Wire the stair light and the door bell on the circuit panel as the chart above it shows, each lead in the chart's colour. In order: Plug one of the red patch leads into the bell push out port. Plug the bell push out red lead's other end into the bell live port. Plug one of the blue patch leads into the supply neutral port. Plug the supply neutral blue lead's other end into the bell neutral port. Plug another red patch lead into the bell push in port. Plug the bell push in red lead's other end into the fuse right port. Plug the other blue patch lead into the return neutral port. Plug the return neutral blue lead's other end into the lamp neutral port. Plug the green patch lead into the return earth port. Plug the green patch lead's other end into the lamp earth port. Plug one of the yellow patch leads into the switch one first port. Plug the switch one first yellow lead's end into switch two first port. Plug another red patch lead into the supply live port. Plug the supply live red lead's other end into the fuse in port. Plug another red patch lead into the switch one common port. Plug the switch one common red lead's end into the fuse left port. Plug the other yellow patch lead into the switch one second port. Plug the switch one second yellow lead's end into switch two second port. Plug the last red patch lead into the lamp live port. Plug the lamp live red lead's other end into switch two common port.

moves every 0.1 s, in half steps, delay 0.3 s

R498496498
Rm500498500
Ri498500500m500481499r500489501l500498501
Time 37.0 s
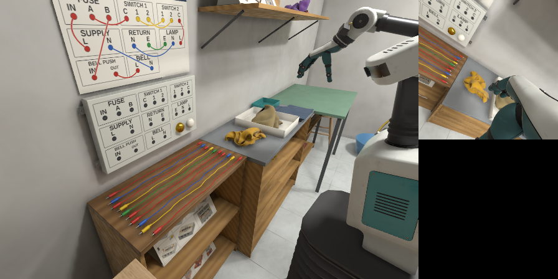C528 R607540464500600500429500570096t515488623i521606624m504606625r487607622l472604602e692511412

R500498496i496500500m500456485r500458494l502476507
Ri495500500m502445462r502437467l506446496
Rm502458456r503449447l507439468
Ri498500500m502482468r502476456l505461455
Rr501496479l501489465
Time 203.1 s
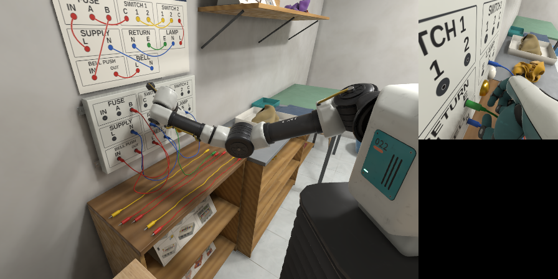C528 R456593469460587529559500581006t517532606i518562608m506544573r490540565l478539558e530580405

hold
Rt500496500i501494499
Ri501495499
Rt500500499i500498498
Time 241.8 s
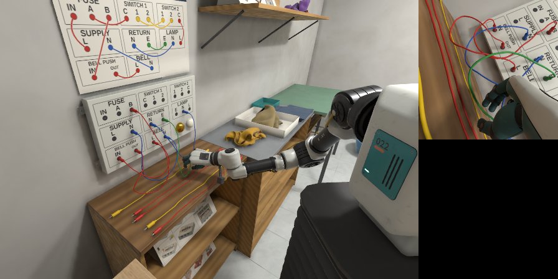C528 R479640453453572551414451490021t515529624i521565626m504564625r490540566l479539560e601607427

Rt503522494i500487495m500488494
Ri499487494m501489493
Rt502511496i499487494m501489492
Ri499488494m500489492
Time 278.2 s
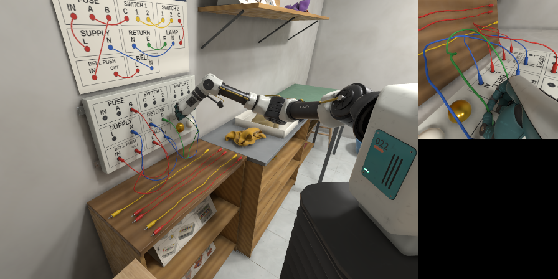C528 R467592487450567554447526419000t518535606i519553608m507544570r490540562l479540555e572570450

R489500509m500500497r500501497l500501498
R489500509
R491498509t499506499m500500497r500501498l500501498
hold
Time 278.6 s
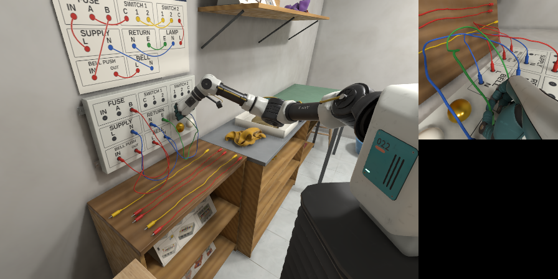C528 R466592488450568554447526419000t519537604i519552606m507544567r490541559l479540553e569571448

hold
Rm500501499r500502499l500501500
Rr500501500
R498498500t499503500i500497499m500500502r500500501l500500501
R505496495t499497503i499505501m499499507r500497503l501498503
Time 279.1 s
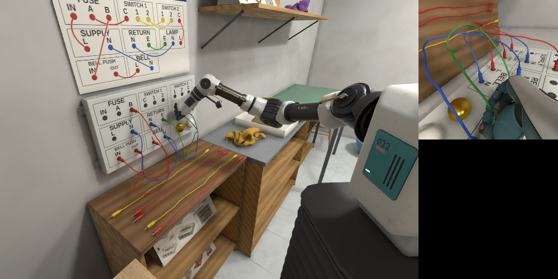C528 R465592489450567554447526419000t519537604i519552606m507544563r490542556l478541551e567572448

R509488489t499494502i499511501m499499506r500498505l501497506
R512478481t499493503i498511501m500500508r500499505l501498506
R513456461496504500500t499494502m500500505r500500504
R513436439492508497500t499497500m500500505l500500503
R507436406482518496500t500499499m500500502r500500502
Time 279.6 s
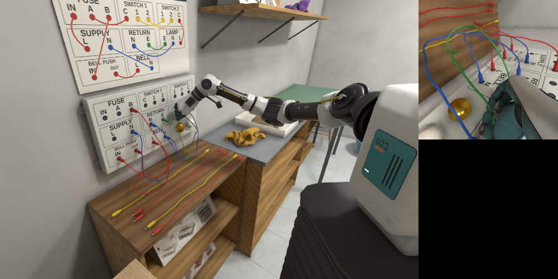C528 R466592488450567555447526419001t518535606i519557607m506543568r490540559l478540554e570571449

R500452379470528494500r500500502
R494470362462534496500r500500502
R490484360460536495500r500500502
R486498361458538495500
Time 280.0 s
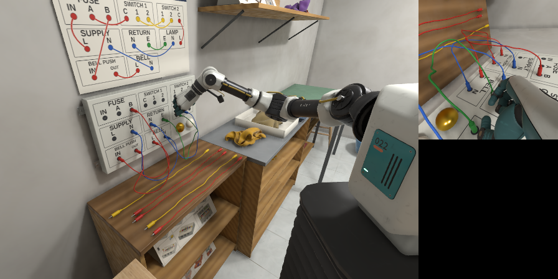C528 R468582477454571554442522421010t517529607i517565608m506543574r490540563l478539559e573568451

R482506361458540497500
R478518362456540497500
R472530366456540497500
R461542374458540497500
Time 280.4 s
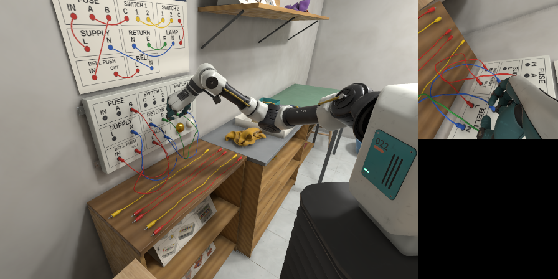C528 R466580445470587540422502437010t518529606i517565608m506543574r490540566l478539559e561583438

R449552383458542497500
R442560392458540497500
R438566398460540497500
R433572401462540496500
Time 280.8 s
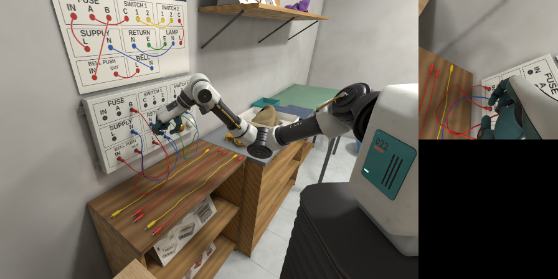C528 R460586422479596521409489459010t518529606i517565608m506543574r490540566l478539559e550594420

R431572405464540496500
R430572409466540498500
R433570416468538498500
R442560427472532499500
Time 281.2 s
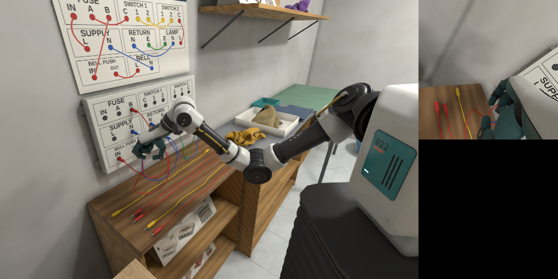C528 R447600400485599498402485490010t518529606i517565608m506543574r490540566l478539559e542601394

R455550440476526499500
R474530465486516500500
R491510487
R500498498500502502500
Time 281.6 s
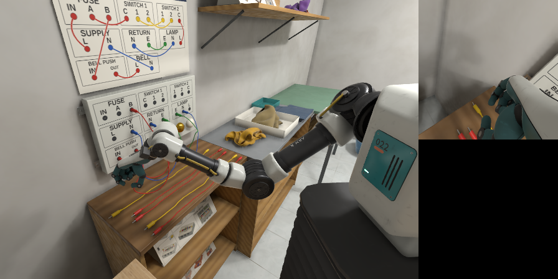C528 R434614382485597478402489519010t518529606i517565608m506543574r490540566l478539559e538600377

hold
hold
hold
hold
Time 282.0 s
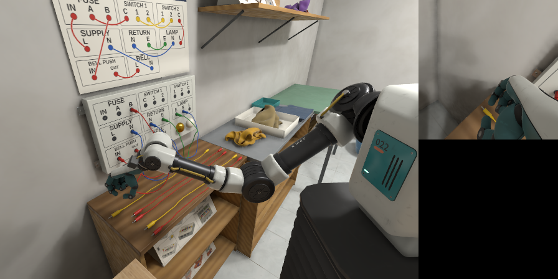C528 R430618377483595473404491527010t518529606i517565608m506543574r490540566l478539559e537599374

R500498500
hold
hold
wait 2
B506495496
